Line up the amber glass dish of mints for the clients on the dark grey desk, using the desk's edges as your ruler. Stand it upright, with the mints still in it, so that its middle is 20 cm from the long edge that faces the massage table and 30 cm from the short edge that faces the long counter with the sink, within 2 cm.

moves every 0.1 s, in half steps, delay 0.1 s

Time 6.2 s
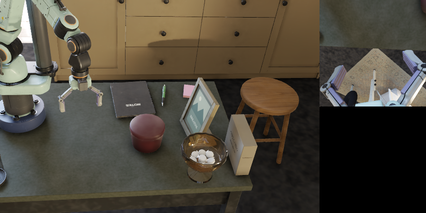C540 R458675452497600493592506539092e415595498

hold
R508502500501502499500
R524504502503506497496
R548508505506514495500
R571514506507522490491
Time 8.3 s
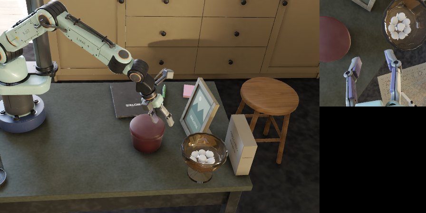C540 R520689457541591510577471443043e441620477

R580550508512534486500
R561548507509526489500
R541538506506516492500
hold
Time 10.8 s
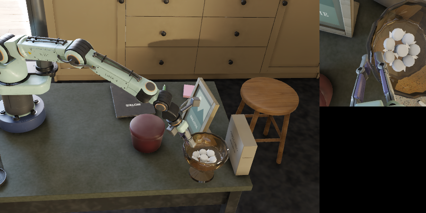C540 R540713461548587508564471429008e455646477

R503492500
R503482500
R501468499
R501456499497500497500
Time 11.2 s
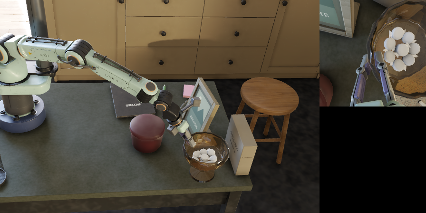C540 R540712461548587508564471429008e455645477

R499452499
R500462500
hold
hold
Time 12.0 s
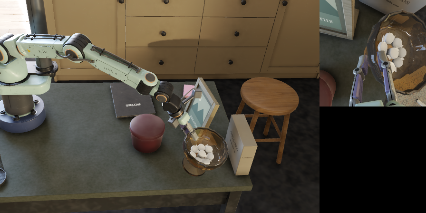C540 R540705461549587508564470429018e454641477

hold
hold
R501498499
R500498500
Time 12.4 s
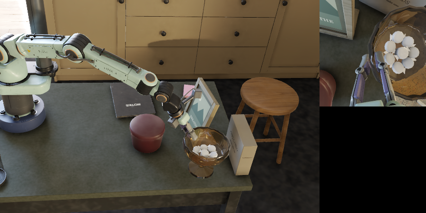C540 R540704461549587508564470429009e454641477

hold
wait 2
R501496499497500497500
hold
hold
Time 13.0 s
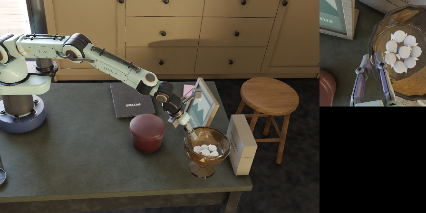C540 R540704461549587508564470429009e454641477

hold
R489496497499504499500
R473496495499508499500
R450496489499516499500
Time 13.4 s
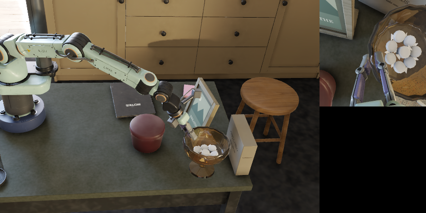C540 R539704461549587507563470428009e453639477

R430496488497522500500
R411496486497532500500
R403496489497540500500
R400496491499546499500
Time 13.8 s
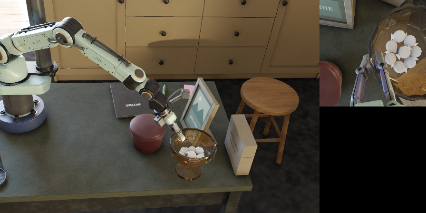C540 R527704459550587499551470419009e446626478

R404496496499548499500
R411496500499548499500
R416496503499550499500
R420496508499550499500
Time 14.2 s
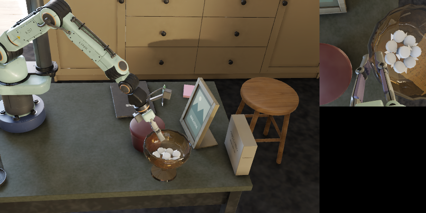C540 R512704459548586485527470409009e439615481

R425496509500550500500
R427496512499550501500
R429496514499550501500
R431496517497550500500
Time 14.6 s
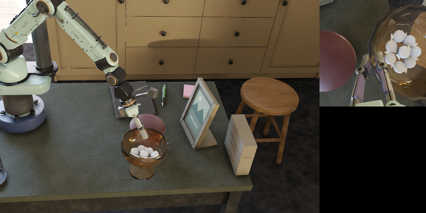C540 R500704460542587473501470405009e435610486

R433496518497550500500
R433498521497550500500
R432498524499550499500
R429498527499550499500
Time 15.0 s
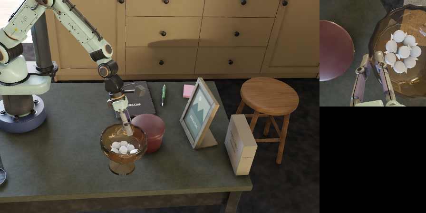C540 R489704464533587462474470408009e433607491

R428498531499550501500
R426498535499550501500
R422498539499550501500
R417498549497550500500
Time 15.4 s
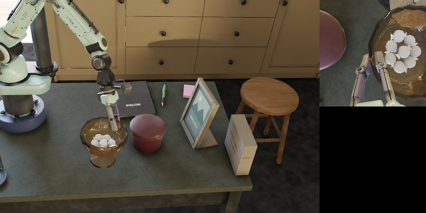C540 R478703469522587455450471419009e431604495

R410500556499548501500
R408504563499544501500
R412512564499536501500
R428524555499524501500
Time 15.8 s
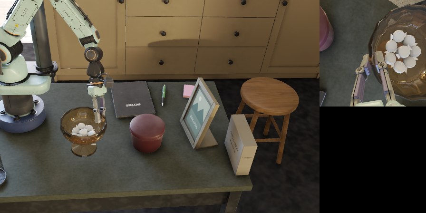C540 R464704479510587451431471434009e430602501

R447536540
R468538524
R484534512
R493520507
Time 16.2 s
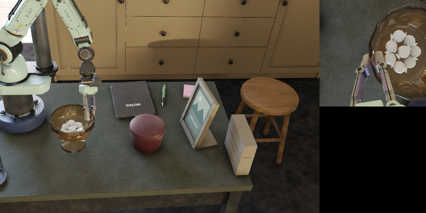C540 R457710484508587451428471437009e434605503

R497510503
hold
hold
hold
R500502500500500503525
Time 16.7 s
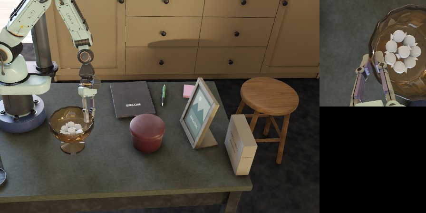C540 R457711484508587451428471437009e435606503

hold
hold
hold
hold
hold
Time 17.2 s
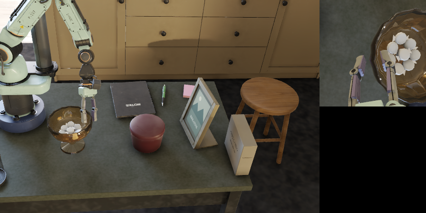C540 R457712484507587451428470437035e435606503

R498490504
R498472515e476482500
R497444527e450466502
R500414535e423452502
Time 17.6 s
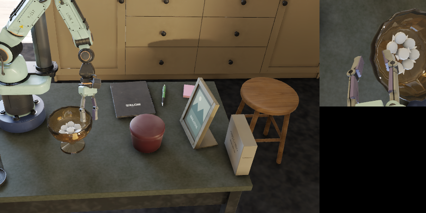C540 R457709485507587451428470437035e432604503

R501412531e424456500
R502438520e448472491
Re478490485
R501476501500500500540
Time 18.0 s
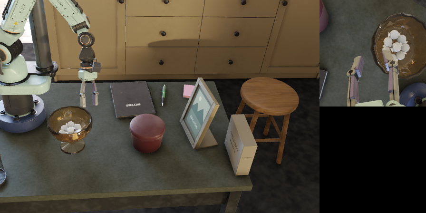C540 R457698490507587451428470437035e423598502

R507448499
R513424496e441476500
R511434498e452482495
Re478494488
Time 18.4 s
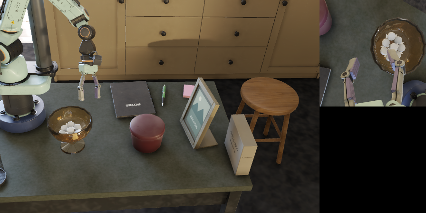C540 R458689490507587451428470437069e416595502

R503484500500500500517
R504480499
R507466499
R506468497
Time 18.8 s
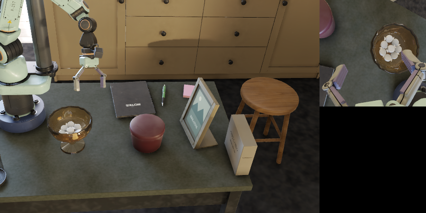C540 R459685489507587451428470437092e413595501

R504478499
hold
hold
hold
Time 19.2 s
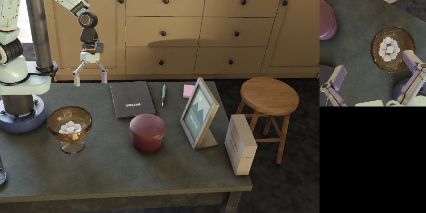C540 R460682489507587451428470437092e411594502

hold
hold
hold
hold
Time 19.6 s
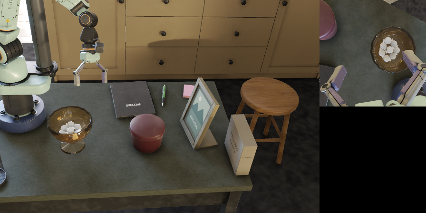C540 R460682489507587451428470437092e411594502

hold
hold
hold
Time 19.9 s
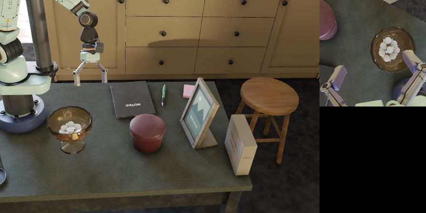C540 R460682489507587451428470437092e411594502

hold
hold
hold
hold
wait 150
done
